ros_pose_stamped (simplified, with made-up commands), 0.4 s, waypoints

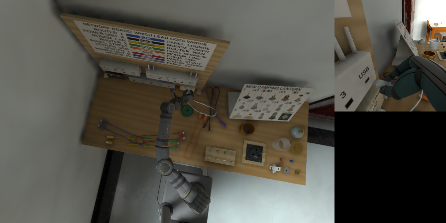R 666 147 204, 76 -1 -65, -1 -100 0, 4, tips 12 27 105, 13 49 106, 5 38 53. Base. Camera 294 229 1356, 19 2 -98, 18 -98 1
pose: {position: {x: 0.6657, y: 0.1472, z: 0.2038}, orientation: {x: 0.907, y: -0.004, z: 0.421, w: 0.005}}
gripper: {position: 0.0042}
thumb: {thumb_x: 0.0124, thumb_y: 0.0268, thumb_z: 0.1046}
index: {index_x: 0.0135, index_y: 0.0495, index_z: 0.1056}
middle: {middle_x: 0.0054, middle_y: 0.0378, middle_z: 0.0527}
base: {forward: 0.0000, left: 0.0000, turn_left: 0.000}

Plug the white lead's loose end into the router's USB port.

pose: {position: {x: 0.6733, y: 0.1467, z: 0.2037}, orientation: {x: 0.907, y: -0.001, z: 0.421, w: 0.002}}
gripper: {position: 0.0000}
thumb: {thumb_x: 0.0161, thumb_y: 0.0373, thumb_z: 0.1016}
index: {index_x: 0.0152, index_y: 0.0380, index_z: 0.1016}
base: {forward: 0.0000, left: -0.0001, turn_left: 0.000}
